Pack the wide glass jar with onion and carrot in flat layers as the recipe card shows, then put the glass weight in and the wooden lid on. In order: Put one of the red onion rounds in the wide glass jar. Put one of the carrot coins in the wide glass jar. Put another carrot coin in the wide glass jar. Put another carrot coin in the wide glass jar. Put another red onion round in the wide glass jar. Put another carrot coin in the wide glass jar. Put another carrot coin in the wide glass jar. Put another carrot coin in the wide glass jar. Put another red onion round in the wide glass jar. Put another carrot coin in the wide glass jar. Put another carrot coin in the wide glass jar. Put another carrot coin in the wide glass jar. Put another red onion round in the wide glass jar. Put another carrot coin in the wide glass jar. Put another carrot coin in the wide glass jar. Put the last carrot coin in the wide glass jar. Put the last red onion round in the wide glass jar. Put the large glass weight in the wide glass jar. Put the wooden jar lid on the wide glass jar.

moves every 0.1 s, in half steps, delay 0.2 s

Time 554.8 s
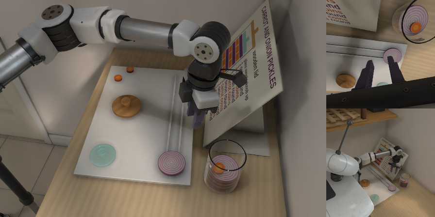C549 R515643373493600499518500402031e432595408

R417520608501534498500
R417520608501534498500
R415520606501534498500
R417518606499534497500
R417518606499534497500
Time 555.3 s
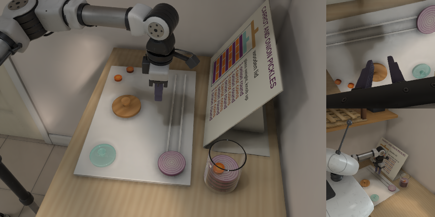C549 R493648401496600501487500401031e404600421

R417518606499534497500
R418518604501534498500
R422524599499532497500
R428536593499526497500
R441544575501518498500
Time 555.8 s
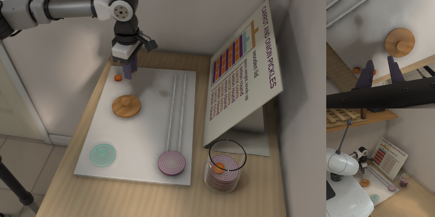C549 R474652425499600500460500408031e384604425

R461548550
R480538527
hold
R499504504
hold
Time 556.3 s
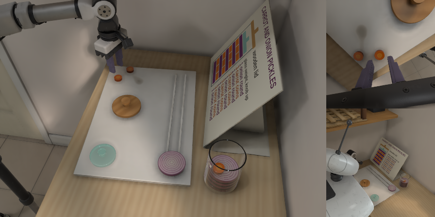C549 R460663442500600500448500415031e370610424

R500500500
R500508500500500500511
R502524501
R501536503
R501540503
R501540503
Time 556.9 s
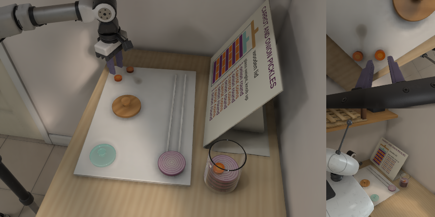C549 R460667443500600500448500415034e371612424

R501536503
R500526500
hold
R500502500
hold
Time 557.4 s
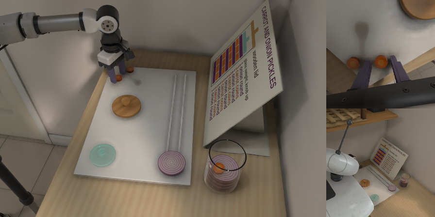C549 R460675443500600500448500415042e371616424

hold
R500500500500500500476
hold
hold
hold
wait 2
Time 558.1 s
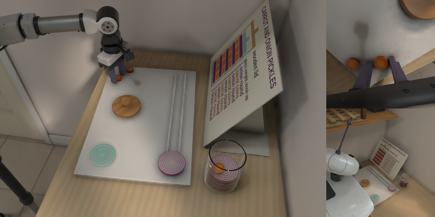C549 R460675443500600500448500415028e371616424

R500484500
R500454500e502486501
R508428488
R523416470498500499500
R544426443
